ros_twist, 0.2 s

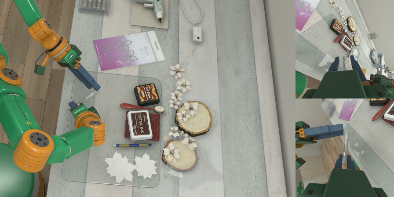R 242 -247 132, 26 68 -68, 1 -71 -70, 14. L 327 -225 146, 27 -68 -68, 0 -71 71, 36. Camera -180 -776 1358, 43 29 -86, 72 -68 13

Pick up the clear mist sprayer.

right_twist: {linear: {x: 0.000, y: 0.000, z: 0.000}, angular: {x: 0.00, y: 0.00, z: 0.00}}
right_gripper: {position: 0.000}
left_twist: {linear: {x: 0.002, y: -0.006, z: -0.004}, angular: {x: 0.00, y: 0.00, z: 0.00}}
left_gripper: {position: 0.036}
